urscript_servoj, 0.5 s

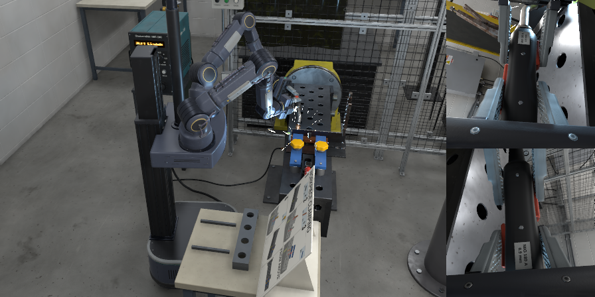R joints -26 63 5 110 -8 -55 82, 511 168 191, 70 68 -24, 31 2 95, 44. L joints 35 43 -1 107 79 67 -54, 505 227 194, 56 -81 -17, -31 -2 -95, 39. Torso joints 521. Base. Camera 277 -1718 1177, -5 83 -55, 100 5 -2
servoj([-0.4602, 1.1023, 0.0878, 1.9135, -0.1445, -0.9622, 1.4256]) # right
rq_move(153) # right
servoj([0.6099, 0.7539, -0.0132, 1.8590, 1.3850, 1.1676, -0.9473]) # left
rq_move(164) # left
set_torso([0.521])
set_base([0.000, 0.000, 0.0000])

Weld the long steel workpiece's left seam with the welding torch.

servoj([-0.4488, 1.1013, 0.0877, 1.9038, -0.1674, -0.9468, 1.4330]) # right
rq_move(162) # right
servoj([0.6061, 0.7507, -0.0091, 1.8612, 1.3986, 1.1587, -0.9548]) # left
rq_move(254) # left
